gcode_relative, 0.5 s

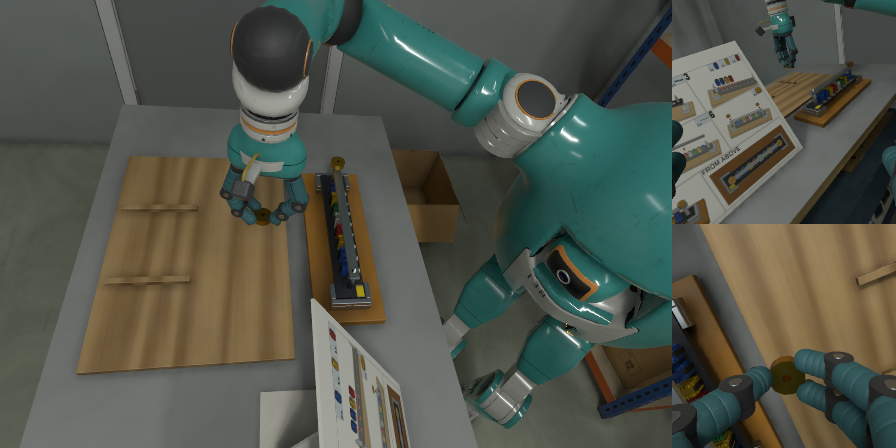R 473 -376 997, 1 -1 -100, 54 -84 1, 14, tips 0 -16 145, 12 15 146, -12 16 146. L 419 159 1069, 15 -97 -20, -96 -9 -28, 126, tips 0 75 145, 12 -74 147, -12 -74 147. Base. Camera 709 -100 1439, -52 -35 -78, -69 70 15

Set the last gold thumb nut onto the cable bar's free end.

T1 G91 G1 X-33.9 Y62.0 Z-0.1 A0.0 B0.3 C52.0 S0.4
